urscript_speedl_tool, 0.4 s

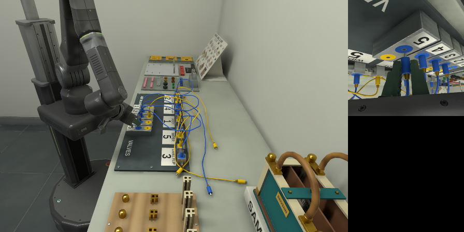R -143 498 742, 43 71 56, -78 -2 63, 12. Camera 570, 2 53 85, 100 -4 0

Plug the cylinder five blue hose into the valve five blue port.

speedl(in_tool([0.009, -0.003, 0.008, 0.02, 0.00, -0.02]), a=5)
rq_move(254)
